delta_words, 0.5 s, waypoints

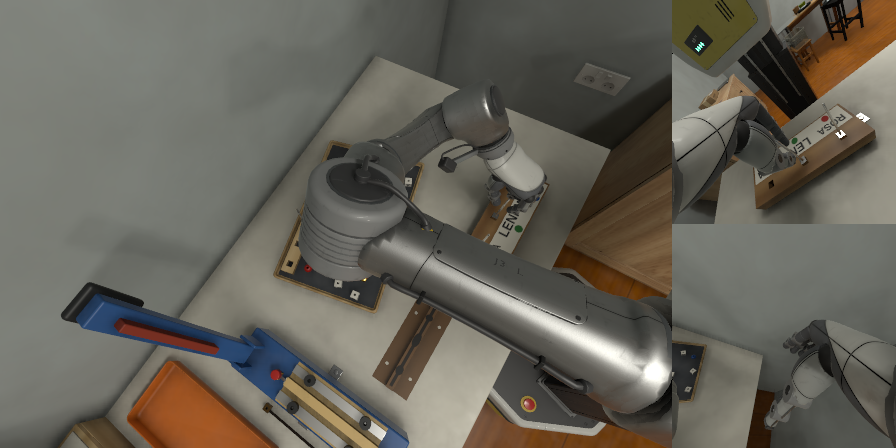R 187 317 533, 0 100 0, -64 0 77, 104, tips 9 -10 133, 25 112 135, 7 113 135, -11 113 131. L 252 682 276, 7 100 -5, -79 9 60, 5, tips 16 -35 135, 17 -66 136, 7 -47 79, -11 -44 70. Camera 778, -12 93 34, 99 13 0

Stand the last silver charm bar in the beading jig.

R right 0 tipaway 0 L left 1 up 36 cw 3 open 1t500500500i500499500m500500500r500501501
